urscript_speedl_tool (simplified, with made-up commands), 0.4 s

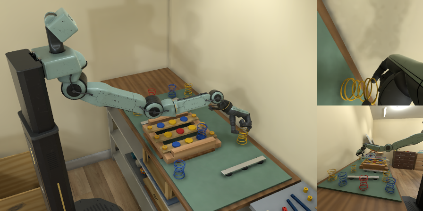R 460 1019 1365, 25 82 -52, 90 0 43, 30, tips 21 23 132, 20 92 138, 8 52 83, -13 49 74. Camera 1112, 0 52 85, 100 1 0

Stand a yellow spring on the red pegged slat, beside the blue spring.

speedl(in_tool([0.009, -0.040, -0.126, -0.16, 0.00, -0.21]), a=5)
rq_move(222)
set_thumb([0.000, 0.000, 0.000])
set_index([0.000, 0.000, 0.000])
set_middle([0.000, 0.001, -0.005])
set_ring([0.000, 0.004, -0.009])
